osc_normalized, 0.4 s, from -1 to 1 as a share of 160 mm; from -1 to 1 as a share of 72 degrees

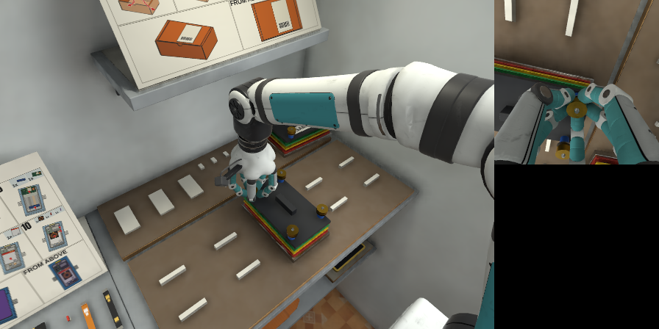R 547 26 104, 0 0 -100, 76 -65 0, 19, tips 0 -17 146, 16 -5 146, 10 15 146, -10 15 146, -16 -5 146. Base. Camera 186 309 648, 57 -42 -70, -60 -80 -1

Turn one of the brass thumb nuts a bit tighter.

[-0.002, 0.001, -0.001, -0.001, 0.004, -0.231, 0.95, 0.000, 0.000, 0.000, 0.007, -0.005, 0.001, 0.000, 0.001, 0.006, -0.007, -0.006, 0.001, -0.004, -0.006, 0.007, 0.000, 0.000, 0.000]
